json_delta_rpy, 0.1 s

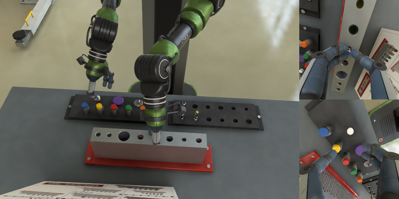R 437 -232 105, 0 0 -100, -91 41 0, 55, tips 0 -36 146, 12 35 147, -12 35 147. L 639 -23 144, -6 1 -100, 99 14 -6, 4, tips 0 11 145, 12 -10 146, -12 -10 146. Base. Camera 1093 -9 861, -64 -4 -77, -7 100 0

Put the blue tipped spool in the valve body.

{"right": {"grip": 0.44}, "left": {"grip": 0.00}}
